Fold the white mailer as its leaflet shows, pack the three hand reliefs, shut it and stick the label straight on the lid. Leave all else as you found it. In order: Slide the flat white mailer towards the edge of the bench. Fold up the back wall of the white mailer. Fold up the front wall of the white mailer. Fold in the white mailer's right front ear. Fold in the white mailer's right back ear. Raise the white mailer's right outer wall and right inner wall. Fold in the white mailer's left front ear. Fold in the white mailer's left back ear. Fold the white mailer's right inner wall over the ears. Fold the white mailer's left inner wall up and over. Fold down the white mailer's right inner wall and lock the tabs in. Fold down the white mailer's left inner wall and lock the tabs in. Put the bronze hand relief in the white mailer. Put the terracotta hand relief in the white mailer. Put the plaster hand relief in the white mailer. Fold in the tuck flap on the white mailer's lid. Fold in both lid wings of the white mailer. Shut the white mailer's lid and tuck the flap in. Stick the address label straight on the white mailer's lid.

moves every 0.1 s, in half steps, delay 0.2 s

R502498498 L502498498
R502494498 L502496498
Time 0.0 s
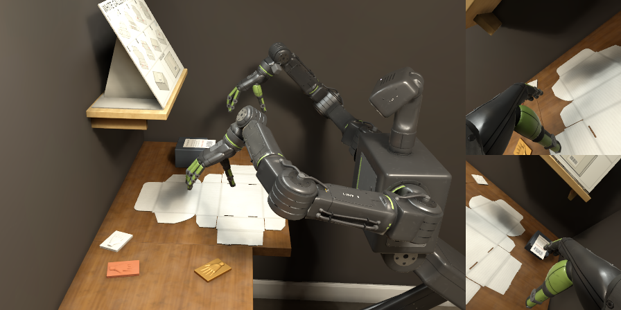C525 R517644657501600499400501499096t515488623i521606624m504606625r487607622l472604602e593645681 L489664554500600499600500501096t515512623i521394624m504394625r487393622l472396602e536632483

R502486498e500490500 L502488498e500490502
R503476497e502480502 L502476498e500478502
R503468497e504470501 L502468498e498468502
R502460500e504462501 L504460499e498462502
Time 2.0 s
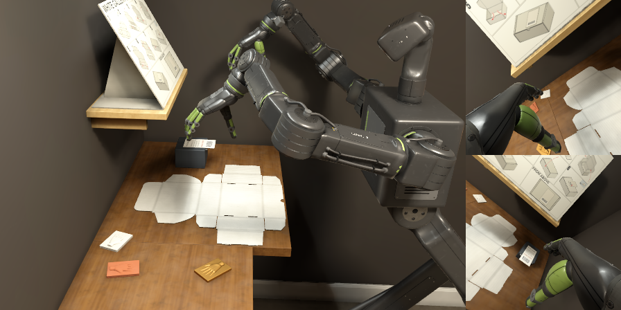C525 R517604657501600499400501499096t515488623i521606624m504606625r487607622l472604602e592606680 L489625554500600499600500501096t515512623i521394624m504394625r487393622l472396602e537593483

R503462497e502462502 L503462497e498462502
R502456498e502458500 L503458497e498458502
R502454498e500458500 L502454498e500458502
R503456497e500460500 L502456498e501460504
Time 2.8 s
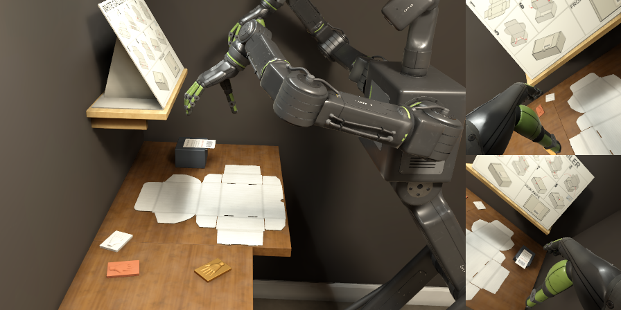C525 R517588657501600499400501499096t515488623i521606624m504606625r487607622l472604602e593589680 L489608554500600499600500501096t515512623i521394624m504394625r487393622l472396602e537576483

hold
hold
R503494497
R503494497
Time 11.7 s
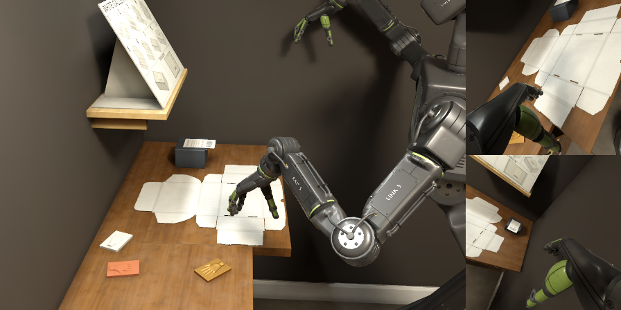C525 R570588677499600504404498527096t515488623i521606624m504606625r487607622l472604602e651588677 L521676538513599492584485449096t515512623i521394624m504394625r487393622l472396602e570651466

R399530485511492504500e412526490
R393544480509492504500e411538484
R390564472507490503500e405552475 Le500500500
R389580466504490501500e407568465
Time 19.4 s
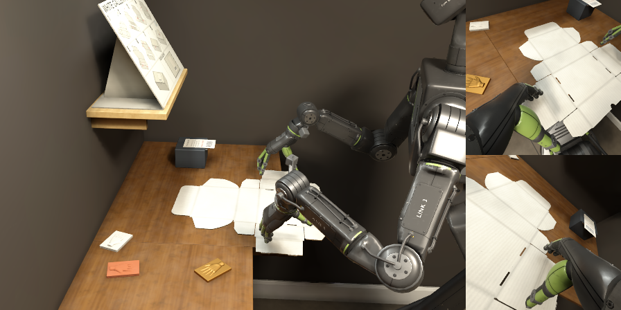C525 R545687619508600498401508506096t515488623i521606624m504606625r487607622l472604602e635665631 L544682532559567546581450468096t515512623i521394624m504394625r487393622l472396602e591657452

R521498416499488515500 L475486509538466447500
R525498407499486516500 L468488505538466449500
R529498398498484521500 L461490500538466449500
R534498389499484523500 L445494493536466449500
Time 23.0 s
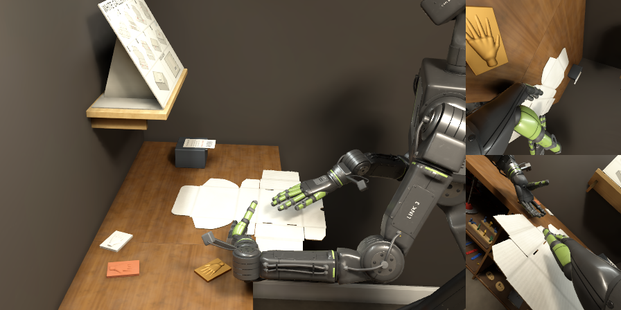C525 R560700565474596493406473480028t556604574i527640601m504653602r482645597l460621588e660673613 L513675531527465590535417457096t515512623i521394624m504394625r487393622l472396602e586663470

R502538502500500502500
R500530500501500506500
R496528501501500514500i500501498
R490530502502500528500m500498502
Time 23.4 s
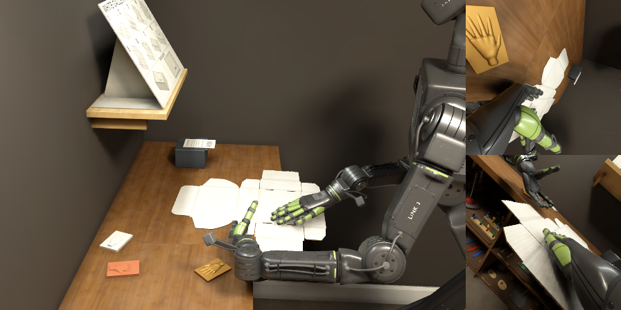C525 R560710565471596493407470480031t555604574i526643597m504655600r482645597l461621588e663673611 L514675531526465590535417457096t515512623i521394624m504394625r487393622l472396602e586663470

R484528501504500536500i500497503m500498503
R482524502504500538500t499501500i501500499l499502496
R482524502504500536500i501500498
R480524500503500534500t500500501i501501497m501500500l499502497
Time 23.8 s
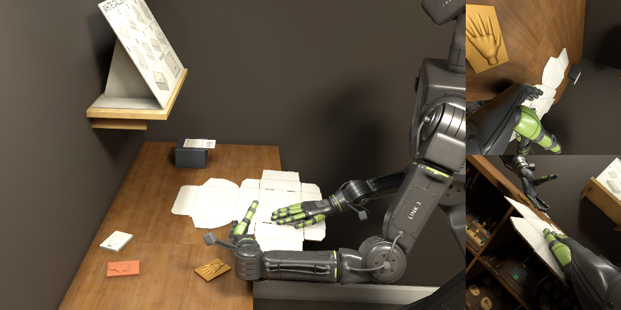C525 R556714565448585493417448479029t555604574i526643598m504654602r482645597l461621588e671673600 L514675531526465590535417457096t515512623i521394624m504394625r487393622l472396602e586663470

R477522499504500536500i501500498m500501499e481492400
R475520499505502536500t501499501i501500498m500501498l500502497e460498437
R478516503505502525500t499500501i502500497l500502497
R486512503504502509500t501499501i502498500m500496504l500502497
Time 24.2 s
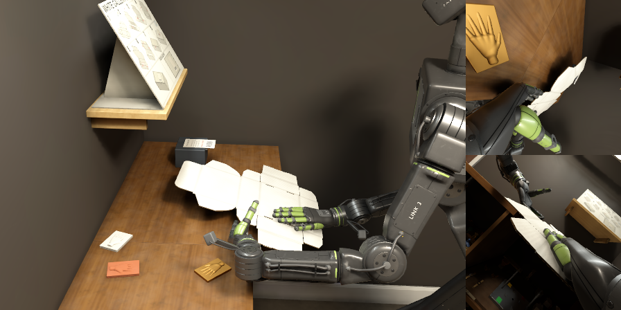C525 R552716565425566493437425479030t554605574i525644596m504655601r482645597l460621587e668672580 L514675531526465590535417457096t515512623i521394624m504394625r487393622l472396602e586664470

Rt502498502i502500497m500495505l500502496
Ri502499498m500499500l500502496
Ri501499500m501496504l500502496
Ri499499503m501500498l500499500
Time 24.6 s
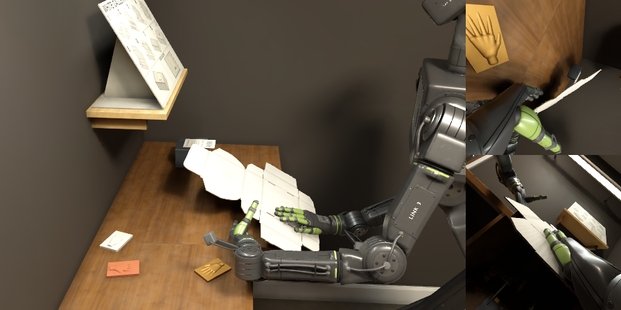C525 R550716565418557494445419479029t554605574i528644594m504653603r482645597l460622587e666672579 L514675531526465590535417457096t515512623i521394624m504394625r487393622l472396602e586663470

Rt503498502m501500498
Ri499499503m501500498l500502497 L497502503
Ri499498503m501500498
Rt503497502i499499502m501499498
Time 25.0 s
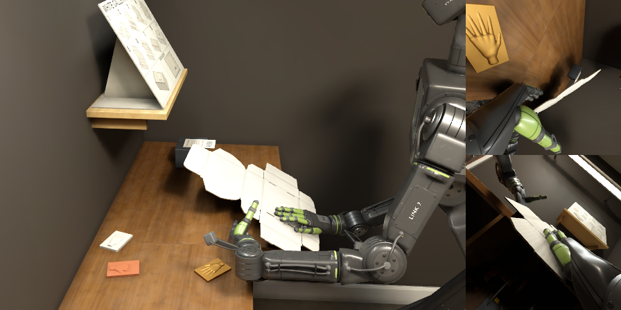C525 R550716565418557494445419479030t555604574i527644596m504653602r482645597l461621588e666672579 L514675531526465590536417457096t515512623i521394624m504394625r487393622l472396602e586663470

Rm501497501l499502496
Rm501499498l499502496
Rt502498502i500499502m501500497l499502496
Rt505497502l499502496 L499498504
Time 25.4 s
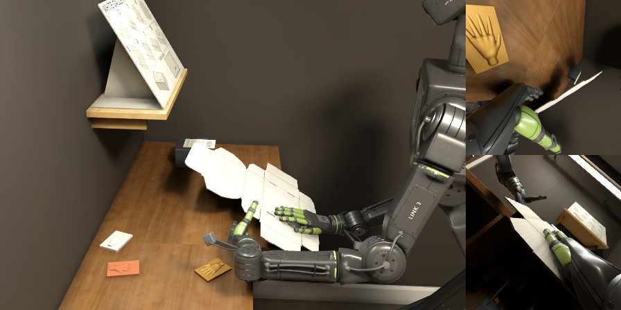C525 R549716565418557494445419479030t555604574i527644595m504654600r482645597l461622587e666672579 L514675531526465590535417457096t515512623i521394624m504394625r487393622l472396602e586663470

Ri500498503m501500499r501499502l499502496 L501498545500502500500
Rt504497502m500500502l499501496 L506498595498502498500
Rt502498502i500496504m499499504l499502495 L507498609498504498500
Ri500495505l500501498 L505498593498504500500
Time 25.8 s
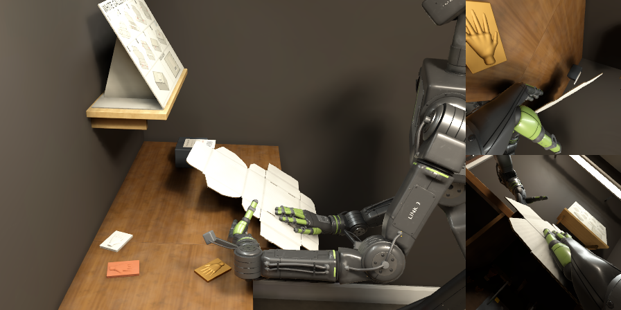C525 R549717565418558494445419479031t555604574i527645595m505654597r482646596l460623586e666672579 L514675538527465589535417457096t515512623i521394624m504394625r487393622l472396602e585665475

Rt504497502i500496504m499499503l501499502 L503500561498506500500
R498508502504502491500i500497503l501499502 L501500535498506502500
R506504501503502477500m500500501l500499502e521502524 L501504512500508508500
R518498500502502463500t505497502m500498503l500500501 L500506502501510516500
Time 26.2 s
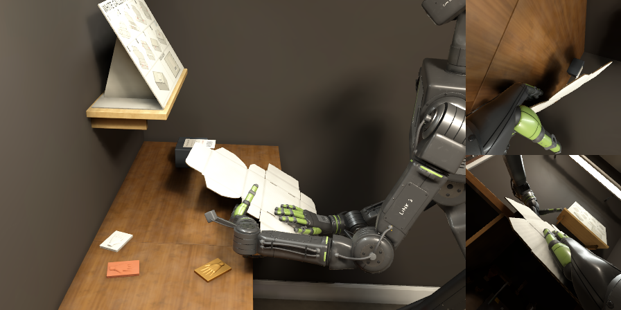C525 R549716565419558494444420479031t555604574i527644596m504654600r483646597l460623584e666672579 L515675555531466589534417456096t515512623i521394624m504394625r487393622l472396602e583665482

R523494501503502456500t506497502i500497504 L502508500503510522500
R521494502502502459500t505497502r500499501 L506506499503512526500
R519492502502500459500t502499501m500498502r500498500l500500499 L507504496502512530500
R519490502502500459500t498501500m500497504r500498500l500501498e481506582 L507502496500512531500
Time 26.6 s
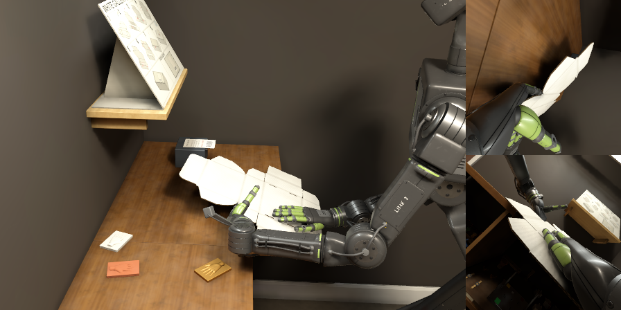C525 R554715565435576494427435480033t559602575i527644596m504655600r483646597l460623585e673673591 L516677555542470586541422453096t515512623i521393624m504394625r487393622l472396602e580663484

R519490504501502455500t496503499m500496505r500497501l500500499e469504574 L508496498500514531500i500504502
R519490504500502453500m500496505r500499500l500500501e458504560 L506490499501514533500
R517496503500500459500r499499500 L508482498502514536500i500506502
R511504502500500469500t499501499i499496505r499496505 L511472496503514542500i500507503
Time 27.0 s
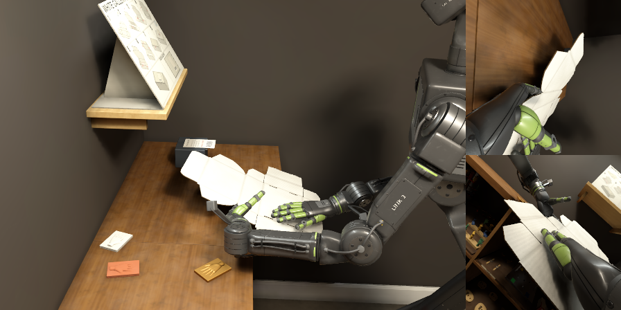C525 R558711565457590493412457480034t557603575i527645595m505657597r483646594l460623584e668673606 L518678554556481581553433448096t515512623i521390623m504394625r487393622l472396602e577662484

R507510503502500479500m499493509r499495507 L521464493506516548500i501508503
Ri499494506m499491511r499494508 L533460491511518551500i503509503
Rm499490512r499494508 L541470489511520553500i503509503
Rr499493508 L545486489509522553500
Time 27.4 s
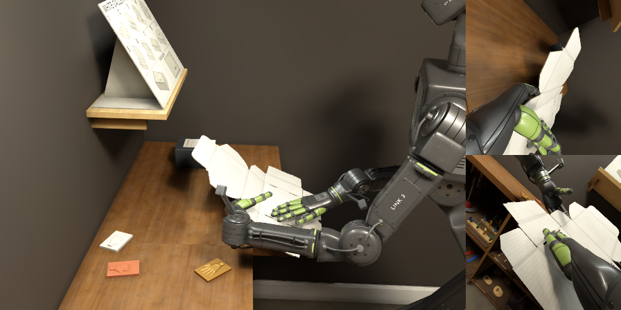C525 R560708565467594492408466479034t556604574i527645596m505659594r483648592l460623585e666673608 L522673553568500573565455439096t515512623i518391623m504393625r487393622l472396602e578662481

Rm500489512r499493508 L547498490508522549500i504508503
Ri500495505m500488513r500493508 L549508492506522548500
Rm500488513r500494508 L545516492504524548500
Rm500489511r500496505 L539524492500526549500
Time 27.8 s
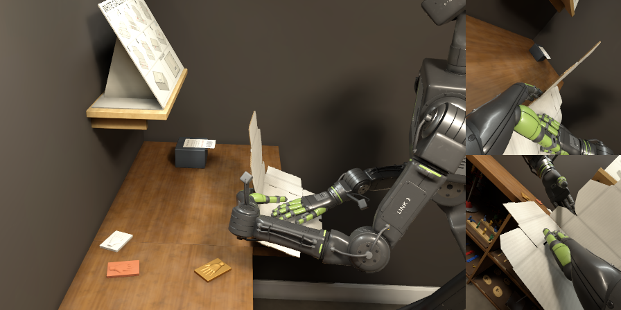C525 R560709565467594493408467479031t556604574i526643597m504656598r482645596l460623585e665674608 L532671550575524562566485427096t515512623i521395624m504393625r487393622l472396602e583664477

Ri500496504m500489510r500497504 L531534491498530549500
Rm500491509 L521542493495532546500i500502500
Rr500498502 L510544498489536545500i499501500
Rr500498502 L498540500485538546500i499500500
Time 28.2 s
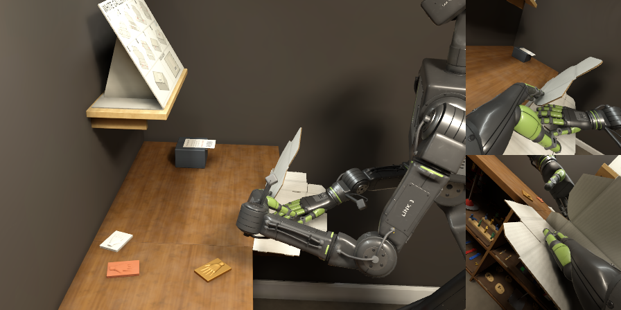C525 R560710565469595493407469479028t556604574i527641599m504652603r482643600l460623585e664674608 L539679547572552546551507414096t515512623i523398626m504393625r487393622l472396602e584664476

Ri500498503 L484538503481542545500i498500500
Rr500499501 L473536506479544545500i498499499
Ri500499502r500500501 L480526504484530530500i497500499m500501500
Ri499500500m501492508r501500500 L496516501490512512500i497503500
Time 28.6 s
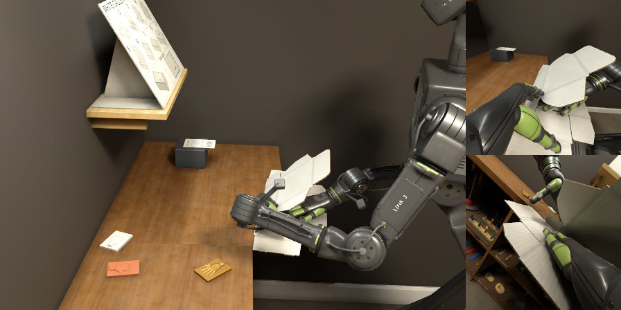C525 R560710565470595493407469479028t556604574i527641599m504652603r482643600l460623585e664674608 L537688546559579519519509402096t515512623i523396625m504392625r487393622l472396602e574659479

Rr500499501 Li497506502m499504501
Rm501492508r500498502 Li497508503m499505502
Ri500500501m501492508r500499500 L506510499495498497500i497510503m499506502
Ri501500500m501493508r501500500 L503504505499480476500i498513504
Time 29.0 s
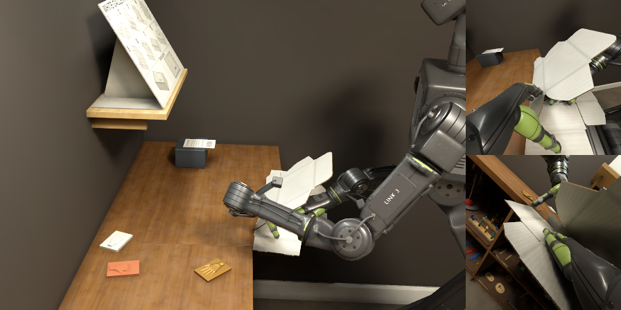C525 R560710565470595493407469479029t556604574i526642598m504653603r482644599l460623585e664674608 L534690546551585511509507401096t515512623i522393623m504390624r487393622l472396602e572657480

Ri501500500 L502498510506456450500m499507501
L498492509510446439500i498511502
Ri499500500m500493508r500499500 L495486503513446436500i499506501m500499500
Rm500493507 L494484499513448436500i499502500m500497500
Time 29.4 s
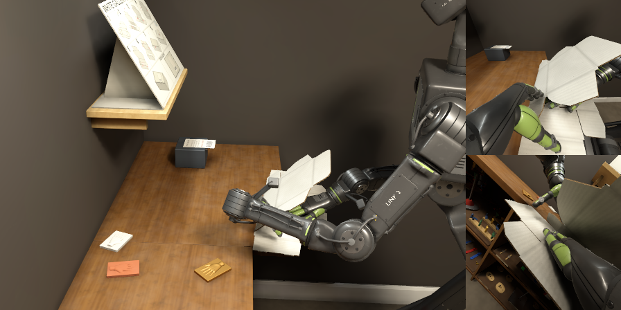C525 R560710565470595493407469479030t556604574i527643597m505654602r483645598l460623585e665674608 L534689549566570527532506405096t515512623i520402627m504397626r487393622l472396602e576660480

L493486495515452436500i500503501
R504500501m500493508r500500501 L483488485517454433500i501502500
R504490501m500492508r499501500 L470490474518456429500i501501500
R507482503501502494500i500499500m500493507r500500501 L465490460518464439500i501498499
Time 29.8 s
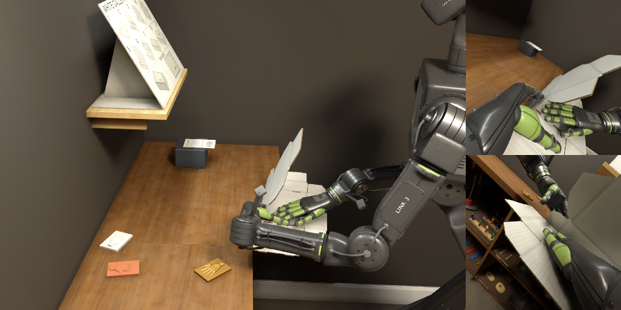C525 R560710565470595493407469479030t556604574i526644597m504654601r483644597l460623585e665674608 L533684549574530561565492425096t515512623i519405627m504395626r487393622l472396602e584665480

R516478507501506496500 L466490448517472454500i501495499
R554476523502518498500i501500500m500494505 L468492425515480466500i501492498
R599476540500532500500m500501499r500500499 L474496407513488477500i501491498
R614484545498530502500m500506494r500500499 L491496426507494492500
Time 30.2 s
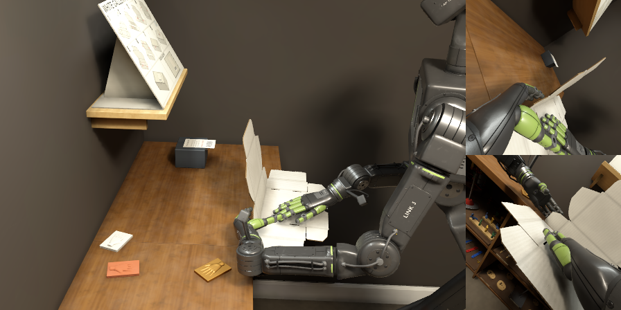C525 R563706566472596495406472483026t556604574i526643597m505647608r483645598l460623585e670673606 L524681540560491580575470440096t515512623i521402626m504394626r487393622l472396602e587666477

R607492541501516504500m500507493 L509496463500502508500
R600500538501506504500 L534498489491516533500
R596506537m500502498 L559500500481528557500
R586510531500500502500 L577500504475536575500
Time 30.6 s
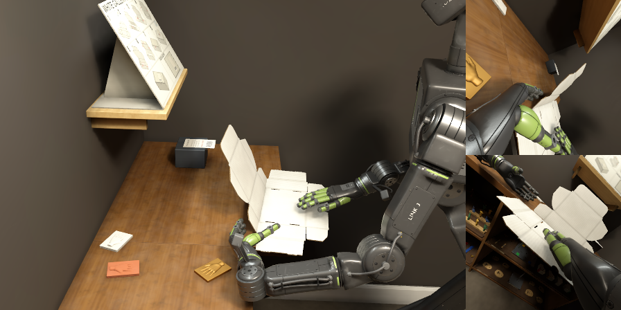C525 R586704576470595499405470499029t556604574i527643597m505652603r483645597l460623585e698661605 L523680526558487580575472441096t515512623i521394624m504394626r487393622l472396602e587665472

R577510525501500504500 L582500503472540588500
R559512516501500504500 L569500508472542590500
R539514510501500504500 L550500512473542585500
R518520506499500504500 L523500522473540585500
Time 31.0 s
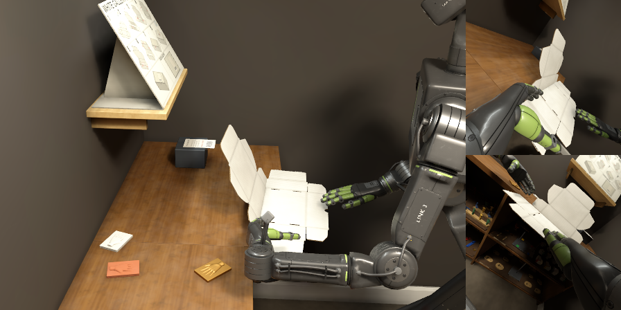C525 R604706582467594499406467500030t556604574i527643597m505653602r483645597l460623585e714647605 L540683526570542558564500423096t515512623i521394624m504394626r487393622l472396602e595665464

R505528503499500506500 L503500532474540587500
R500534500500500508500 L491500543474540587500
R500536500500500508500 L488502552474536581500
R502534500500500508500 L486504560479530564500
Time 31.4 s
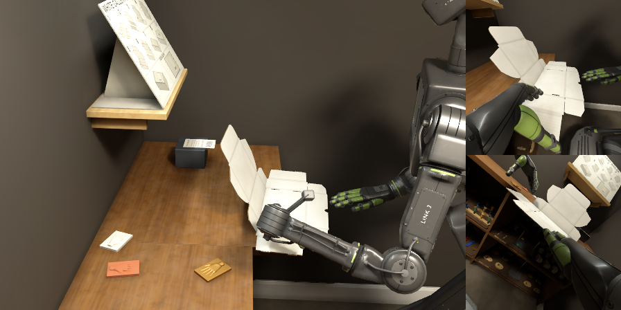C525 R608711583463593499407463500030t556604574i527643597m505653602r483645597l460623585e716645597 L543685530538589525530514406096t515512623i521394624m504394626r487393622l472396602e593663461

R500526500501500506500 L485506566484524540500
R490518502501500504500 L490512586488518521500
R476510503499500504500 L492514606491510506500
R466506505499500504500 L497516629492508500500e462504610
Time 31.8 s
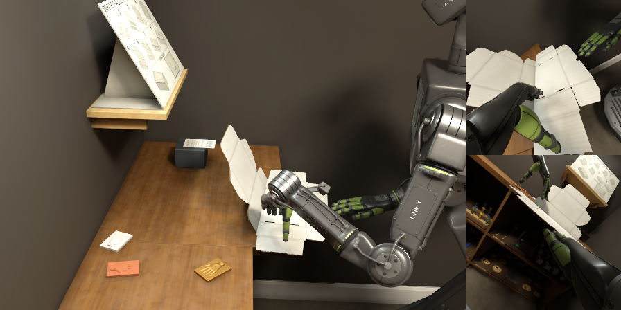C525 R608717583458591500409458499030t556604574i527643597m505653602r483645597l460623585e714647589 L539687543501600506503506400096t515512623i521394624m504394626r487393622l472396602e586663470

R458504507499500504500 L500516645494506499500e462496618
R468502505 L503510604496504499500e471490578
L502502538e487494525
hold
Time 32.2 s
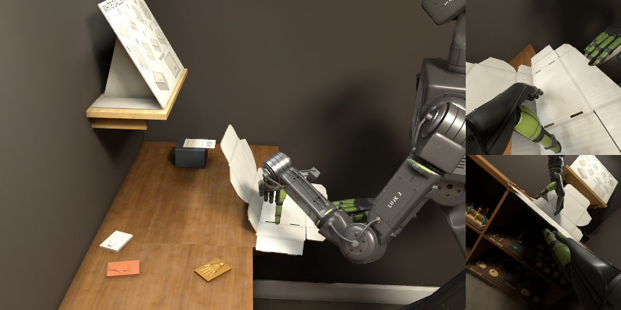C525 R600719584455589499411455500030t556604574i527643597m505653602r483645597l460623585e709652591 L538691571500600500497500400096t515512623i521394624m504394626r487393622l472396602e577662492

hold
hold
hold
L500500500
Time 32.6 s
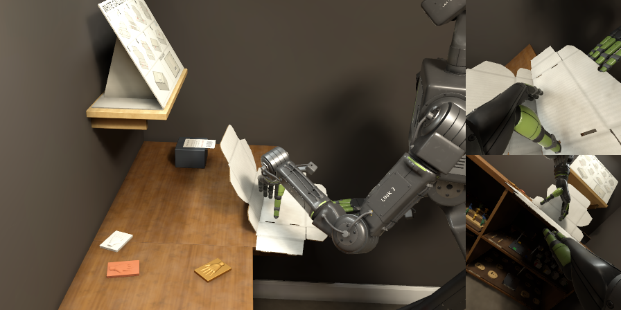C525 R600719584455589499411455500030t556604574i527643597m505653602r483645597l460623585e709652591 L538691573500600500497500400096t515512623i521394624m504394626r487393622l472396602e577662492

R498500500
hold
hold
R505498493500504500500 L506522501500504500500
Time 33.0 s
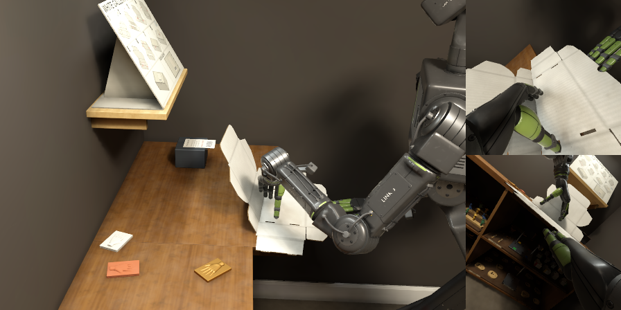C525 R599719584455589499411455500030t556604574i527643597m505653602r483645597l460623585e709653591 L538691573501600500497500400096t515512623i521394624m504394626r487393622l472396602e577662492

R510498488500508500500 L513542505500508500500
R510496488502508500500 L513538505500508500500
R507494492500506500500 L509528502500506500500m501499500
R502484498 L508528500m502497500
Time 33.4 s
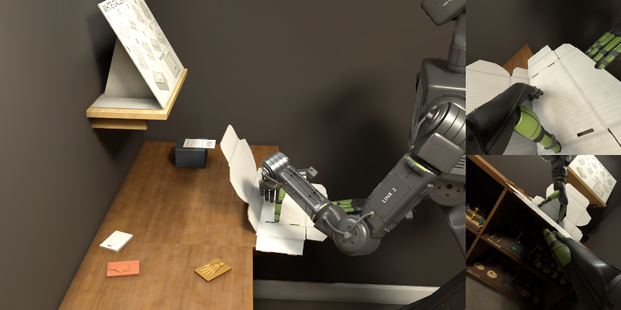C525 R601719582455589501411455503030t556604574i527643597m505653602r483645597l460623585e709650583 L540696574500600501494501400096t515512623i521394624m503396625r487393622l472396602e578663492

R497474503
R491462504 Lm503496501
R487454505500500498500 Lm503495501
R479448507m499502498 Lt500498501m504494501
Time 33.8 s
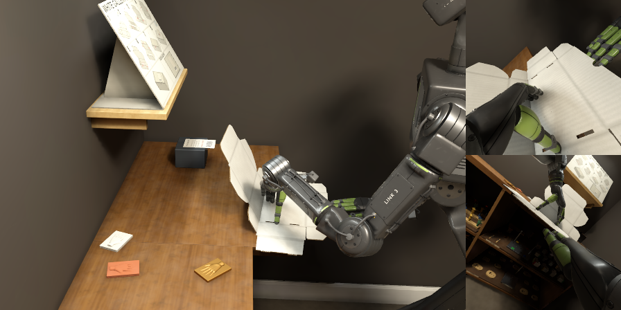C525 R601715582455589502411455505029t556604574i527643597m505652604r483644597l460623585e711649585 L540696574499600503493503400096t515514622i521394624m502397624r487393622l472396602e579664491

R471446508501500496500m499502497e492516567 Lm504493501
R463448508500500492500m499502497r499502498e478528578 Lt501497501m504494501
R457452509500500490500m499504496e460536574 L505524497
R451462510499500486500m499507492r500503498 Lt502496501
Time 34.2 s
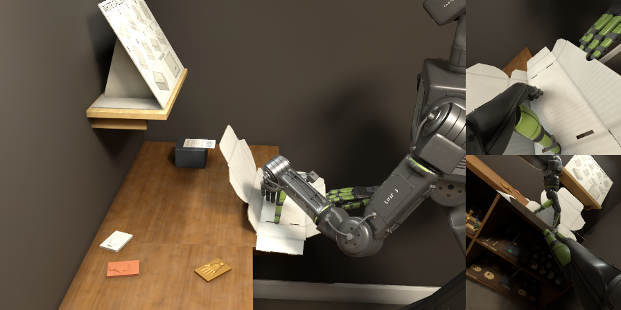C525 R597705582459591502409458505027t556604574i527643597m505648608r483643599l460623585e709652598 L540696574499600503493503400096t514514622i521394624m504393625r487393622l472396602e579664492

R449472511498500482500m500510489 Lm503500501
R453482508498500482500m500510488 Lm503503501
R455488508500500482500m500508491r500499501 Lt502496502m502504502
R463494508500500482500m500507491 Lt502495502m502505502
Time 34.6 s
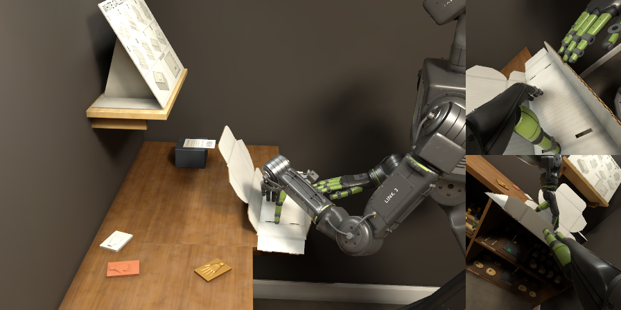C525 R589698584469595501405469505028t556604574i527643597m504650606r482646597l460623585e696662608 L540696574499600502492502400096t514514622i521394624m504388625r487393622l472396602e579663492

R471502506499498484500m500505493 Lm502506502
R477512505499498486500 Lm502507502
R482516504499500486500 Lt502495502m502508502
R488510502m500503495 Lm502509502
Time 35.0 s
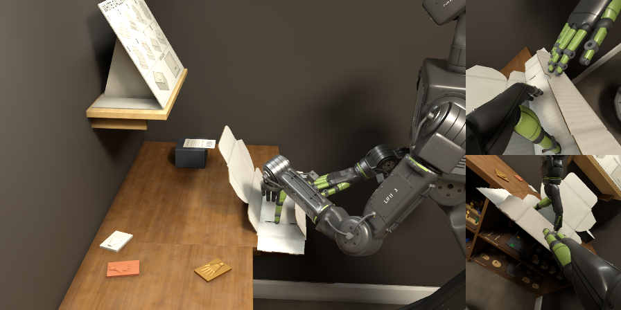C525 R583698585481598501402481505031t556604574i527643597m504655599r482645598l460623585e685667610 L540696575499600502492502400096t514513623i521394624m504389625r487393622l472396602e579663492

Rm500501500 Lt503494502
Rm500499502 Lm502510502
Lm502511502
R494504501500500498500 Lt503493502m502512502
